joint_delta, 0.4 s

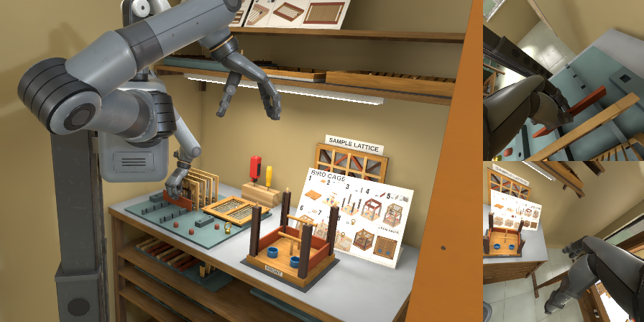R joints 99 139 -52 139 -58 82 -149, 301 -240 1441, 0 0 -100, 100 0 0, 96, tips 17 -13 122, 29 106 123, 6 107 125, -18 107 121. L joints -11 98 -46 98 112 -54 -154, 190 576 908, 17 14 -98, 75 63 22, 1, tips 19 -32 125, 24 -50 121, 6 -50 120, -12 -33 68. Torso joints 857. Camera 94 -1092 1588, 22 93 -29, 98 -21 6

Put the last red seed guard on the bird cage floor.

R499499500500500500501500t500500500i500500500m500500500r500500500 L507594530636520511585499t503483495i499508496m500508496r500500499
